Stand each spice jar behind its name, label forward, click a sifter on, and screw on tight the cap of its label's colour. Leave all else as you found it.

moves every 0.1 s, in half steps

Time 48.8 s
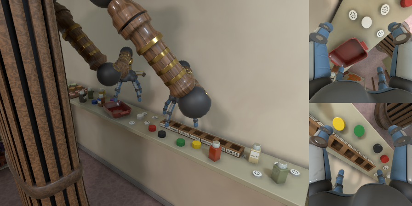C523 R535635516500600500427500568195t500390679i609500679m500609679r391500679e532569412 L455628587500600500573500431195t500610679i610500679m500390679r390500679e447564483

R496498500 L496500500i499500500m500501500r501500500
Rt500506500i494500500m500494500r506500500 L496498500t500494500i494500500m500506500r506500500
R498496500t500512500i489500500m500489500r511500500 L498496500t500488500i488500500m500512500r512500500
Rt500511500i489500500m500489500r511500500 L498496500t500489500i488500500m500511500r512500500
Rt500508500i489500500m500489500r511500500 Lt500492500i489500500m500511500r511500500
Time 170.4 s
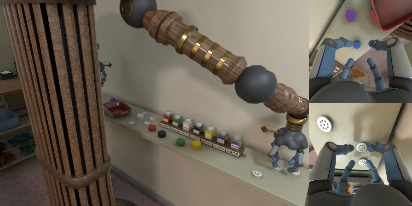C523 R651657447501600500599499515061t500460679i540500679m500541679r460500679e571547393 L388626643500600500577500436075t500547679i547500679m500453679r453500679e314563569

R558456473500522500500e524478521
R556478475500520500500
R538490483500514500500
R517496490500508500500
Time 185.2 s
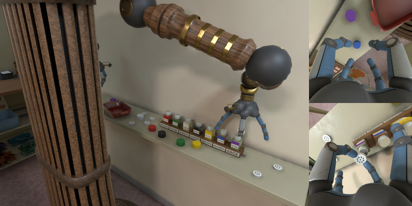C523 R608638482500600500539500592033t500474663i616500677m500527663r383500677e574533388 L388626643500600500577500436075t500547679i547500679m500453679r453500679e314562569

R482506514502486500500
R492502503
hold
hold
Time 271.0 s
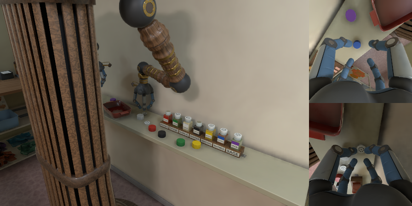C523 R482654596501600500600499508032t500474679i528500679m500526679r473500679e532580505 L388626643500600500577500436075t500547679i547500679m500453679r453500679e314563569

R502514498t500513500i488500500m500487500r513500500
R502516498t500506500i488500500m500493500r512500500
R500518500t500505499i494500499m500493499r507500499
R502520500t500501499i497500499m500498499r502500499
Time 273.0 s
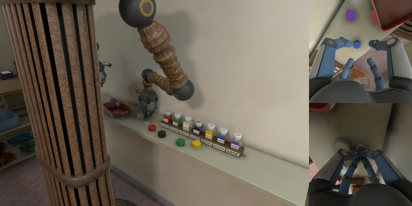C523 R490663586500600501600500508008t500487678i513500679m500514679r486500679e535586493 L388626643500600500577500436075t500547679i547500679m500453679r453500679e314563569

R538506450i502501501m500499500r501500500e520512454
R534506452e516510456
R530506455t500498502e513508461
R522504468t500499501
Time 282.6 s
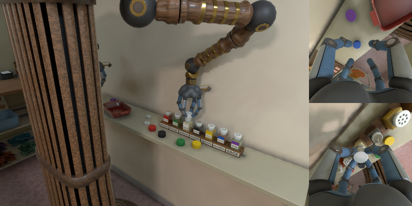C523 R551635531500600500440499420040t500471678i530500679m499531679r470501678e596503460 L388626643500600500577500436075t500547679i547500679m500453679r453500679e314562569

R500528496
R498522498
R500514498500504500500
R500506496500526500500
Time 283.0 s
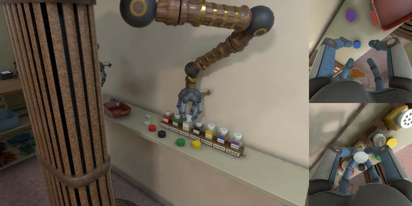C523 R551640531499600499439499421040t500472678i529500679m499531679r470501678e596507461 L388626643500600500577500436075t500547679i547500679m500453679r453500679e314562569

R500504496500550500500
R500504496500574500500
R501504494500594500500
R501504494500602498500e493560459
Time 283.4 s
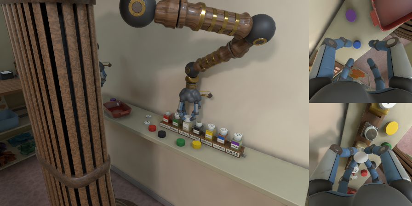C523 R551640531499600499407499463040t500472678i529500679m500531679r470501678e595516453 L388626643500600500577500436075t500547679i547500679m500453679r453500679e314562569

R501504494500604498500
R499504496500604500500
R499504496500604500500e483564462
R499504496500604500500
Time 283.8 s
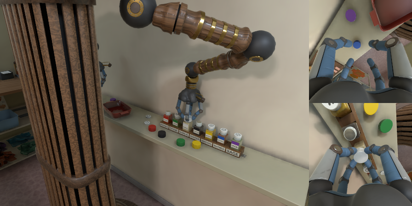C523 R551640530499600500409499541040t500472678i529500679m500531679r470501678e593529444 L388626643500600500577500436075t500547679i547500679m500453679r453500679e314563569

R499504496500602500500
R499504496500602498500
R498504498500604498500e469568470
R498504498500604500500
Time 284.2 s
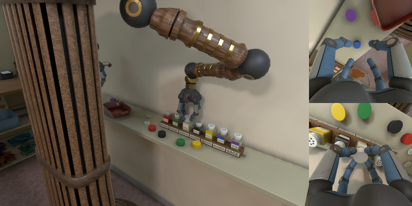C523 R550640530500600501465499594040t500472678i529500679m500531679r470501678e587544435 L388626643500600500577500436075t500547679i547500679m500453679r453500679e314563569

R498504498500604500500t499515493i479503490m500477489
R500504498500604500500
R500504498498602500500
R500504498498602500500e447572487
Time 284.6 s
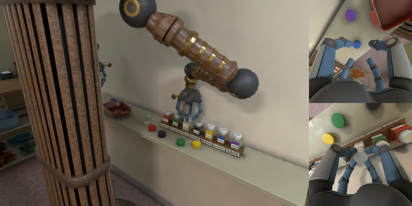C523 R550641530499600500541500591040t500472678i529501679m499531679r470501678e576560429 L388626643500600500577500436075t500547679i547500679m500453679r453500679e314563569

R500504498500604498500t499515493r517500492
R500504498500604498500t499515493
R500504498500604500500t499515493e434570496
R502504498500604500500t499515493
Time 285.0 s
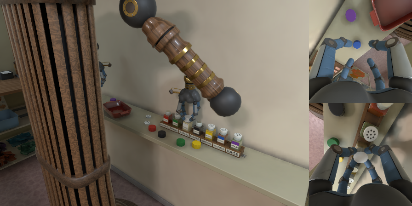C523 R550641531500600501594500534040t500472678i529501679m499531679r470501678e562576427 L388626643500600500577500436075t500547679i547500679m500453679r453500679e314563569

R502504498500604500500t499515493i480502490
R502504498498604500500t499515492e418566510
R502504496498600500500t499515492e426554515
R502504496500584498500t499515492m501477489e467524508
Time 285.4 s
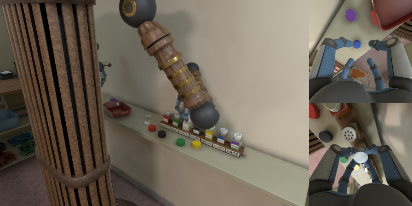C523 R550641531500600500591500458040t500472678i529501678m499531679r470501678e545590428 L388626643500600500577500436075t500547679i547500679m500453679r453500679e314563569

R502504496500562498500t499515492e512492499
R502504496500534500500t499515493e520486500
Rt499515493
Rt499515493r518500492
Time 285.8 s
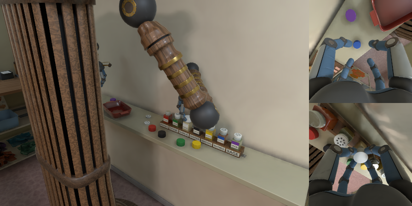C523 R550641531500600500575499433040t500472678i529501678m499531679r470501678e547589428 L388626643500600500577500436075t500547679i547500679m500453679r453500679e314563569

Rt499515493
Rt499511495i485502493m501482492r514500494
R502502496t500504498i495501498m500494498r505500498
R502500496t500499500i501500500m500501500r499500500
R502494496500490500500t500499500i501500500m500501500r499500500
R500486496500474500500t500499500i501500500m500502500r499500500e542470499
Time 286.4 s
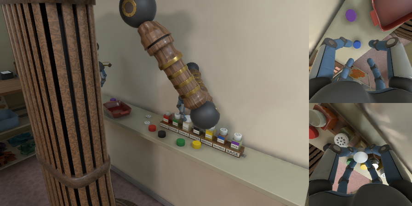C523 R550640531500600499577499436044t500470679i531500679m499533680r467501679e548588428 L388626643500600500577500436075t500547679i547500679m500453679r453500679e314563569

R500486496500448500500t500498500i502500500m500502500r498500500e567448496
R502488496500422500500t500494499i505500499m500504499r495500499e573438499
R500494498502408502500t500494500i505500500m501503500r495500500e570436501
R500498498502402502500i504500500m501502499r497500500
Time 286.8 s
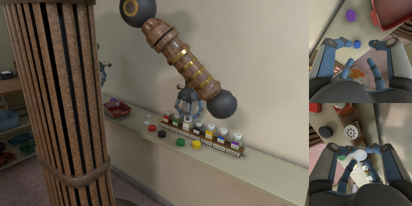C523 R550638531501600500599499485053t500464678i535500678m499537679r463501678e563575428 L388626643500600500577500436075t500547679i547500679m500453679r453500679e314563569

R500498496500400500500
R500498496500402500500e561428512
R500498496500402502500
R502498496500402502500
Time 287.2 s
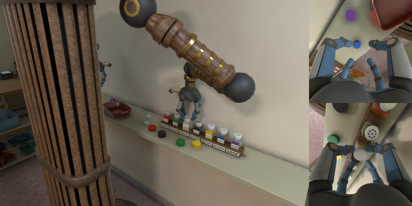C523 R550638531501600500581499558055t500463679i537500679m500537678r463501679e577560430 L388626643500600500577500436075t500547679i547500679m500453679r453500679e314562569

R500498496500404502500e546432522
R500498496500404502500
R500498498500402502500r500499500
R500498498502402502500e535432530
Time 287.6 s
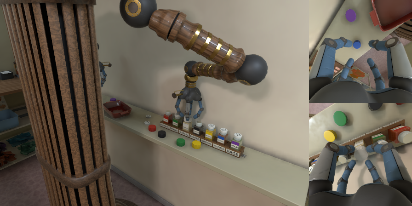C523 R551638530500600500519500598055t500463679i537500679m500537678r463500679e586545435 L388626643500600500577500436075t500547679i547500679m500453679r453500679e314563569

R500500496502402502500
R500498496500402500500
R500498498500402500500
R500498498500402500500e521436539
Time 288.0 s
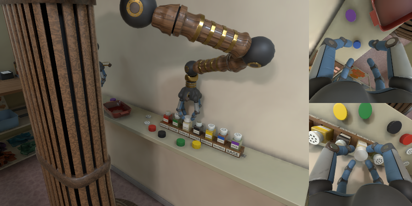C523 R551638530500600500445500584055t500463679i537500679m500537678r463500679e592530442 L388626643500600500577500436075t500547679i547500679m500453679r453500679e314563569

R500498496500406500500
R500498496500414502500
R500500498500438502500
R500500498500464500500
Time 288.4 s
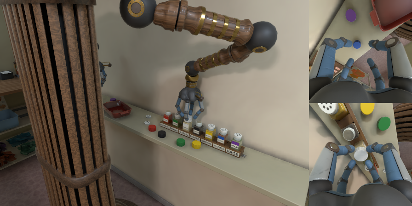C523 R551638530499600500407499535055t500463679i537500679m500537678r463500679e595519449 L388626643500600500577500436075t500547679i547500679m500453679r453500679e314563569

hold
R502498496500498500500
R500498496500500500500
hold
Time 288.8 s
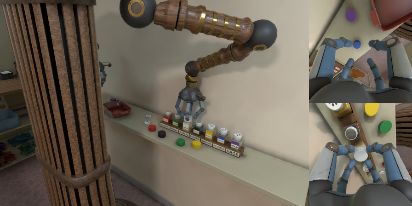C523 R551638530499600500404500529055t500463679i537500679m500537678r463500679e595518450 L388626643500600500577500436075t500547679i547500679m500453679r453500679e314563569

R500500498t500503500i497500500m500498500r502500500
R500506498t500505500i495500500m500496500r504500500
R500514498t500505500r504500500
R500512498t500505500i495500500m500496500r504500500
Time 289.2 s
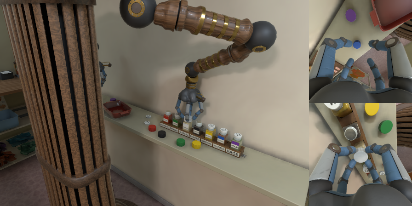C523 R551640530499600500404500529047t500468679i533500679m500534679r466500679e595519450 L388626643500600500577500436075t500547679i547500679m500453679r453500679e314563569

R500508498t500505500i495500500m500501500r504500500
Rt500505500i495500500r504500500
Rt500505500i500499500r499500500
Rt500503498i494500497m500494498r505500498
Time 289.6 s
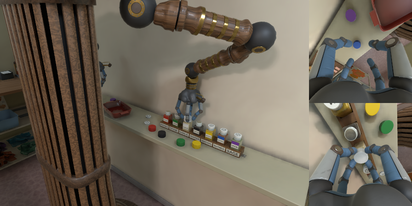C523 R551641530500600500404500529044t500472679i531500679m500536679r467500679e595520450 L388626643500600500577500436075t500547679i547500679m500453679r453500679e314563569

R499500496500504500500t500509495i484500492m500484494r516500493e500500504
R499502496500524500500t500515492i475500487m500475489r525500488e498508498
R498502498502548500500t500517491i474500486m500474487r526500486
R498502498502574500500t500516491m500475488
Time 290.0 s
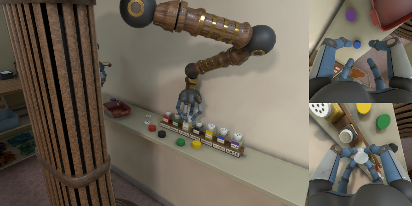C523 R551641530499600500415499553040t500474678i529499678m500533678r470499678e594523448 L388626643500600500577500436075t500547679i547500679m500453679r453500679e314563569

R500500496500592500500
R500500496500600500500
R500502498500602500500r524500487e476566465
R498500500500602500500
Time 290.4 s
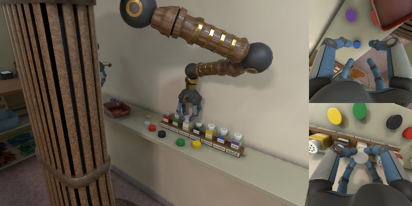C523 R550641530499600500477500597040t500474678i529499678m501533678r470500678e590537439 L388626643500600500577500436075t500547679i547500679m500453679r453500679e314563569

R498500500500602498500
R500502498500600498500
R500502498500600500500e461568475
R500502498500602500500
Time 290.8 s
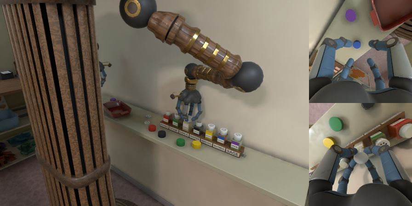C523 R550642530499600500552500585040t500474678i529499678m501533678r470500678e582553432 L388626643500600500577500436075t500547679i547500679m500453679r453500679e314563569

R500502498500602498500
R500502500500600498500e447570485
R502502498500600498500t500515492i474502486m498475487
R502502498500602498500
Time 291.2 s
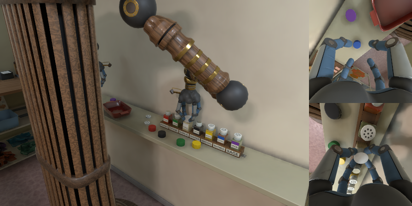C523 R550642531500600500597500523040t500474678i529500678m500533678r470499678e569569428 L388626643500600500577500436075t500547679i547500679m500453679r453500679e314563569

R502502498500602498500e434568496
R502502498500600498500
R502502498498598498500
R502502496498582498500e438552508
